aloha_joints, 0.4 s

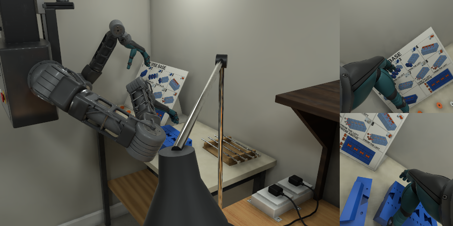R joints 48 46 -60 127 31 -89 69, 481 -132 73, 1 3 -100, 100 -4 1, 96, tips 15 -31 112, 21 124 112, 4 124 114, -13 125 110. L joints 51 19 -15 107 24 -115 21, 579 225 270, 0 0 -100, -100 0 0, 96, tips 15 12 123, 21 -106 124, 4 -106 125, -13 -107 122. Torso joints 355. Base. Camera -179 -1207 595, 52 78 -34, 83 -56 0
[0.898, 0.336, -0.260, 1.872, 0.424, -2.007, 0.373, 1.00, 0.015, 0.012, 0.123, 0.021, -0.106, 0.124, 0.004, -0.106, 0.125, -0.013, -0.107, 0.122, 0.831, 0.806, -1.047, 2.212, 0.534, -1.553, 1.198, 1.00, 0.015, -0.031, 0.112, 0.021, 0.124, 0.112, 0.004, 0.124, 0.114, -0.013, 0.125, 0.110, 0.355, 0.000, 0.000, 0.000]

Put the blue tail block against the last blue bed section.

[0.899, 0.336, -0.261, 1.871, 0.424, -2.007, 0.373, 1.00, 0.015, 0.012, 0.123, 0.021, -0.106, 0.124, 0.004, -0.106, 0.125, -0.013, -0.107, 0.122, 0.906, 0.706, -1.089, 2.271, 0.653, -1.516, 0.943, 1.00, 0.015, -0.033, 0.109, 0.021, 0.128, 0.109, 0.004, 0.128, 0.110, -0.013, 0.129, 0.106, 0.355, 0.000, 0.000, 0.000]
